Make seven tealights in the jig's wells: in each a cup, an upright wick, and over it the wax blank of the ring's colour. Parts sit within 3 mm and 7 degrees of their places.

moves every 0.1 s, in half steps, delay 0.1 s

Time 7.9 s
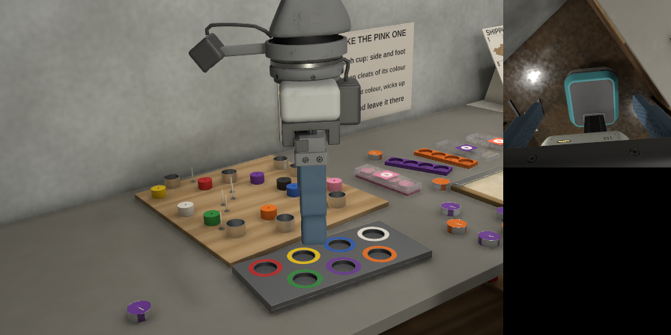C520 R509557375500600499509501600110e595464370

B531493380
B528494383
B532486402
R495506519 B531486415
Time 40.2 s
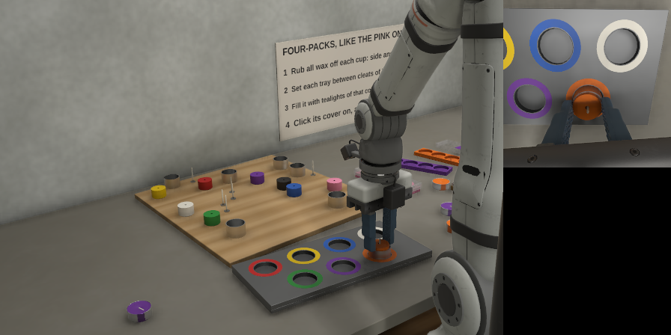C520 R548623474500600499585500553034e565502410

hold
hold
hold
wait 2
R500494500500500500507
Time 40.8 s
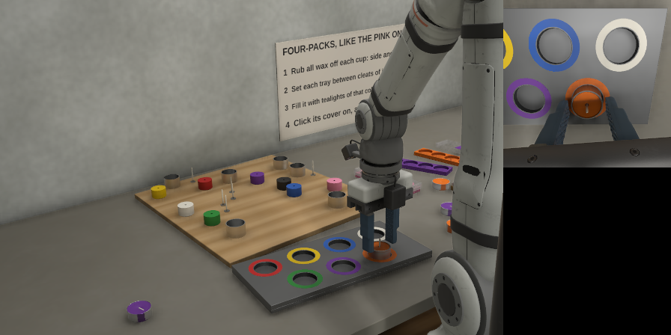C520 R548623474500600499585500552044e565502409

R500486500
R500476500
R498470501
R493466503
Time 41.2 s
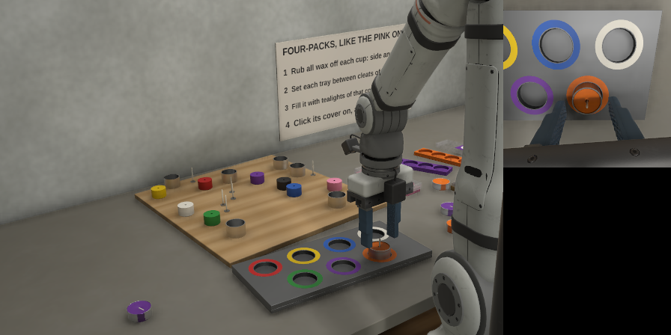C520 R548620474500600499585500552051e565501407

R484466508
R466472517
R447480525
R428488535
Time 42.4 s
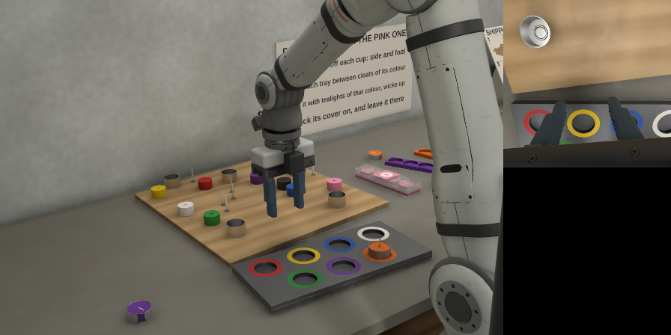C520 R505612494500600499585500553051e551506427

R409506542
R420510537
R436512529
R459512520
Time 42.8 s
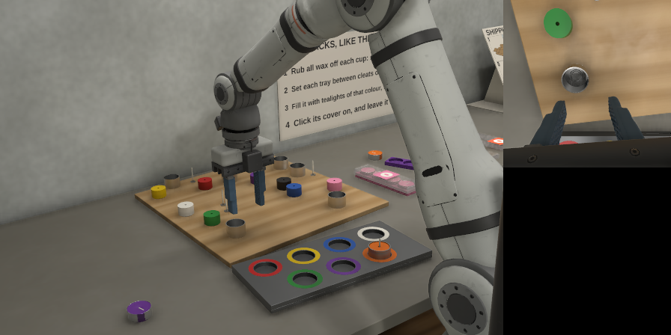C520 R487614502500600499585500553051e539512438

R476512511
R491510504
R498508501
hold
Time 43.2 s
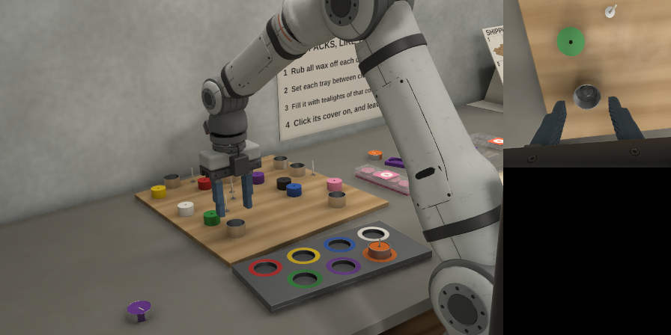C520 R483616504500600499585500553051e535515442

hold
hold
R500506500501500502497
R500516500
R499522498
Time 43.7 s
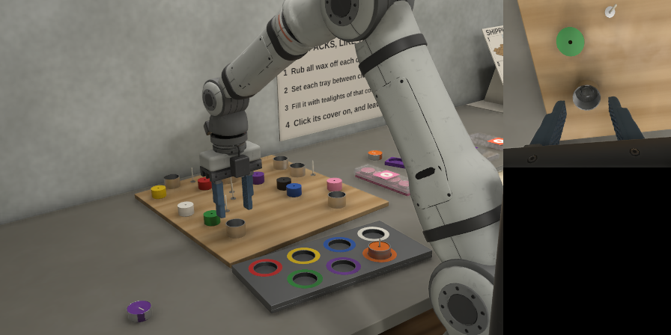C520 R483617504499600500585501553051e535515442

R499524498
R500522500
R500520500
R500516500
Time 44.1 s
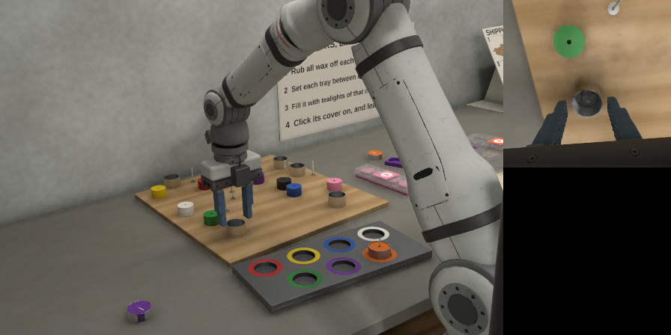C520 R483622504499600500585501553048e534516443

R500512500
hold
hold
hold
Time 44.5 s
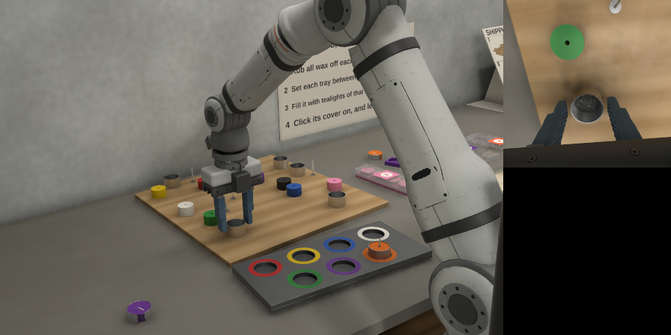C520 R483624504499600500585501553048e533517444

R499500498500500500497
R500500500500500500496
hold
hold
R499498498500500500497
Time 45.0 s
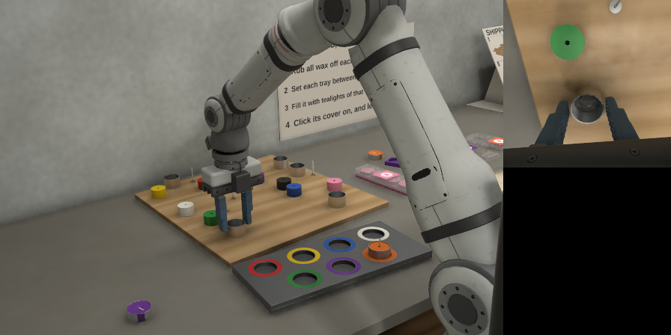C520 R483624504499600500585501553044e533517444

hold
R502500499500500500497
hold
hold
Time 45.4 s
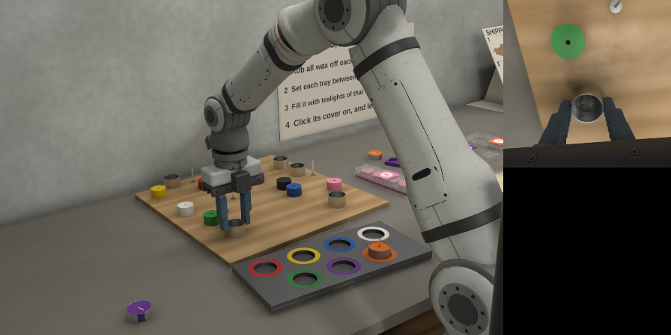C520 R483624504499600500585501553039e533516444

hold
R500494500
R498488501
R498476501
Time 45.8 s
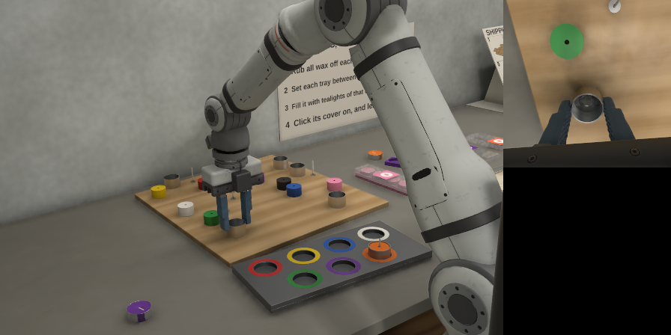C520 R483623504499600500585501553039e534516444

R499468498
R502460495
R505456492
R514456480
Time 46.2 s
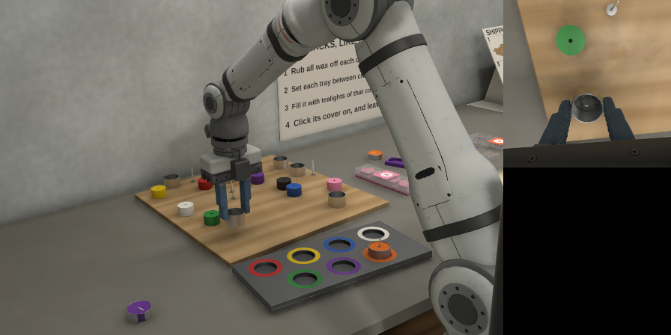C520 R483617504499600500585501553039e535515442

R524460463
R536468443
R543478430
R549490421
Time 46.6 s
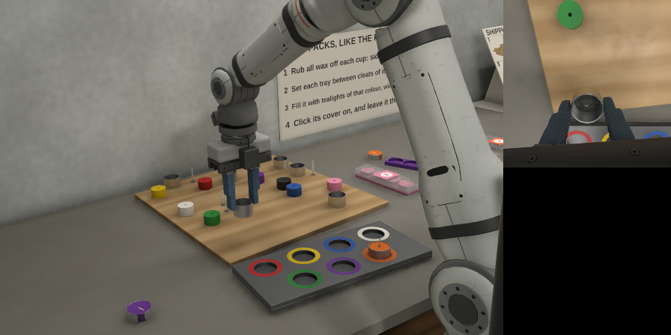C520 R490609493499600500585501553039e544508430

R552496418
R554500417
R554502417
R552508418
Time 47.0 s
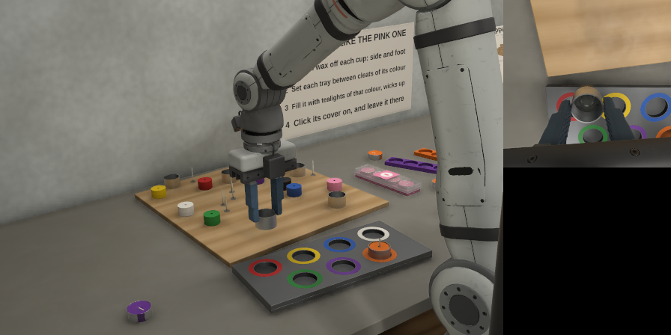C520 R501609476499600500585501553039e554503417

R550514418
R546520426
R540524437
R528528455
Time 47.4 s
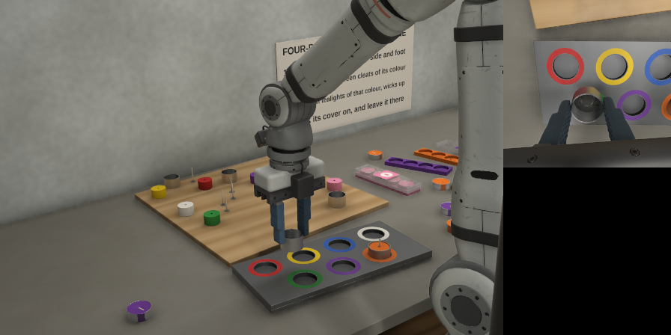C520 R510612462499600500585501553039e562501408

R517528472
R508526486
R504522494
R502518499
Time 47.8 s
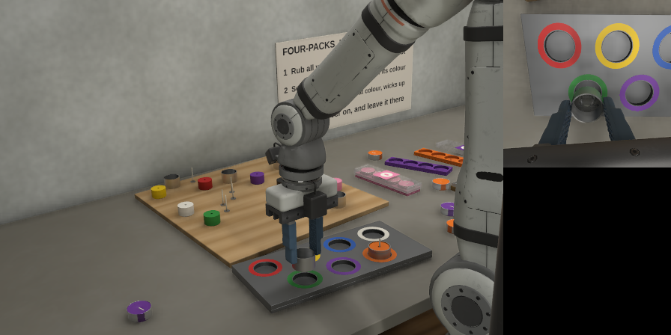C520 R513618457499600500585501553039e564501405

R500512500
hold
hold
hold
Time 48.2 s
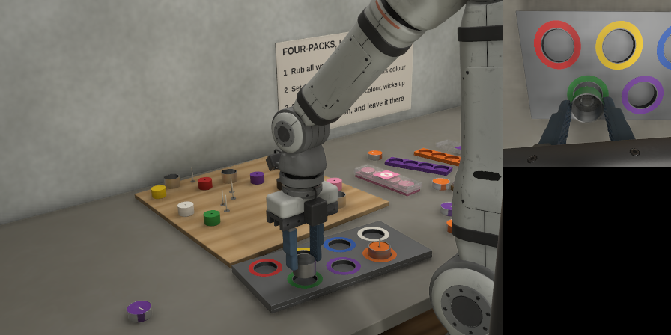C520 R513620457499600500585501553039e563501407

R501506502
R501512502
R500514500
R500514500
R500516500
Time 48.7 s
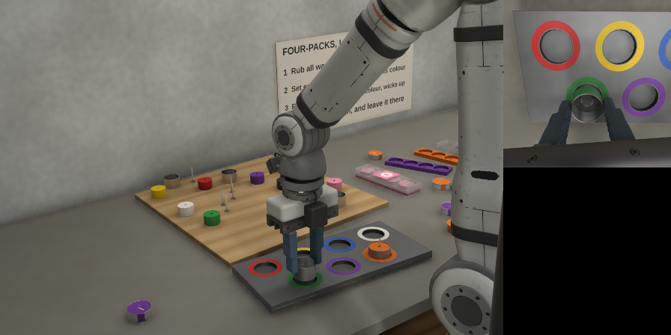C520 R513622457499600500585501553039e562502408

R500516500
R500510500
R500506500
hold
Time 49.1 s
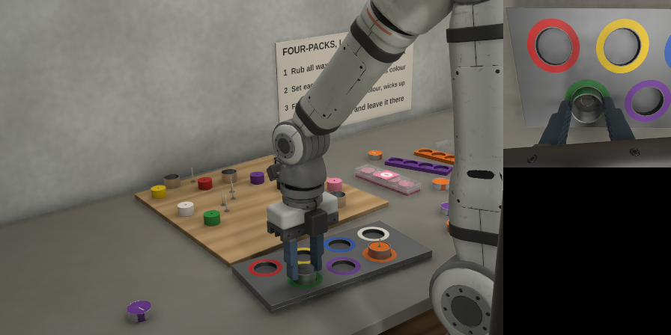C520 R513625457499600500585501553039e560502410

hold
hold
R500500500499500498509
hold
hold
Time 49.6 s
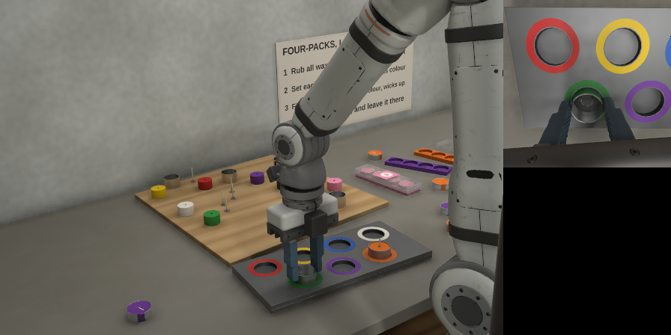C520 R513625457500600499585500553039e560502410

hold
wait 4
R500494500
R500486500
R500476500
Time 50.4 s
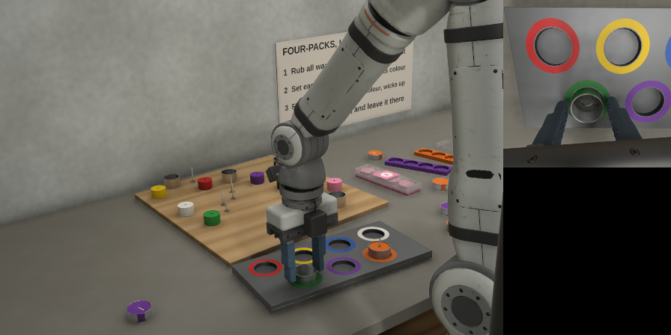C520 R513625457500600499585500553048e560502410

R500468500
R496464506
R491462516
R484466536
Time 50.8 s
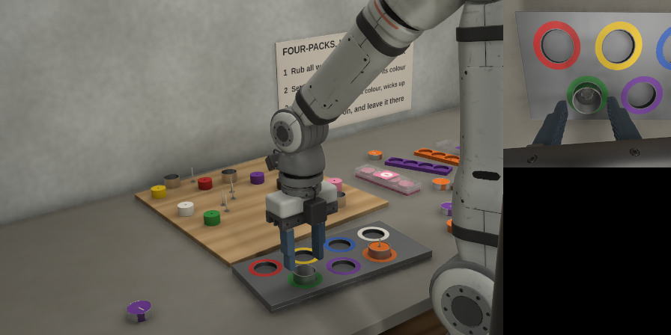C520 R513619457500600500585500553048e563501407

R476472554
R466484573
R459492587
R456498596
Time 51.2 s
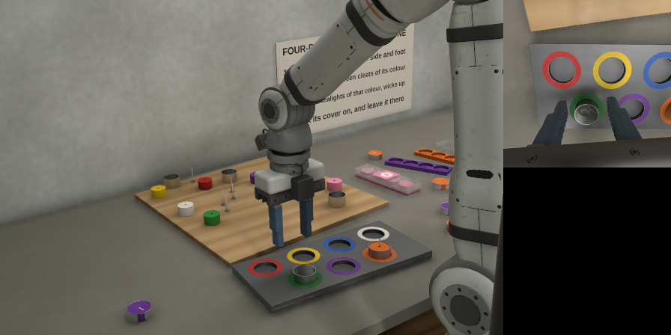C520 R507613470500600499585500553048e556503415

R455500599
R454500597
R454500597
R456500596
